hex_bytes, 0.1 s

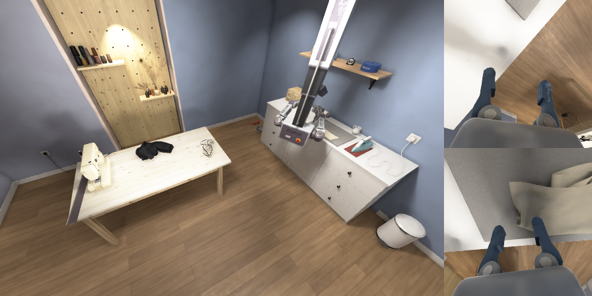R 1211 1232 1835, 2 100 -2, 60 -3 -80, 45. L 1027 1180 1934, 0 100 0, -61 0 -79, 72. Base. Camera 1303, 0 68 74, 100 0 0

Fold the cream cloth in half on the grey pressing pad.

7E58127E0803806717508800800800800800800019800800800
